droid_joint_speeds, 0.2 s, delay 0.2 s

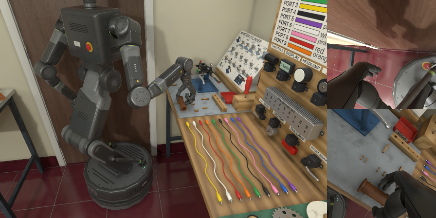R joints -28 26 37 126 33 -102 32, 179 -438 873, -32 33 -89, 63 -63 -46, 48, tips 15 16 124, 24 78 126, 6 78 125, -10 40 66, -21 39 60. L joints -44 7 1 76 3 -39 90, -70 258 531, -11 -55 -83, 5 -84 54, 96, tips 15 12 123, 21 -106 124, 4 -106 125, -13 -107 122, -28 -104 102. Torso joints 384. Base. Camera -740 -973 1484, 68 50 -54, 59 -81 0

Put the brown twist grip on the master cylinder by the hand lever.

[-0.01, -0.03, -0.04, -0.07, -0.05, 0.10, -0.03, 0.50, 0.000, 0.000, 0.000, 0.000, 0.000, 0.000, 0.000, 0.000, 0.000, 0.000, 0.000, 0.000, 0.000, 0.000, 0.000, 0.00, 0.00, 0.00, 0.00, 0.00, 0.00, 0.00, 0.00, 0.000, 0.000, 0.000, 0.000, 0.000, 0.000, 0.000, 0.000, 0.000, 0.000, 0.000, 0.000, 0.000, 0.000, 0.000, 0.000, 0.000, 0.000, 0.00]
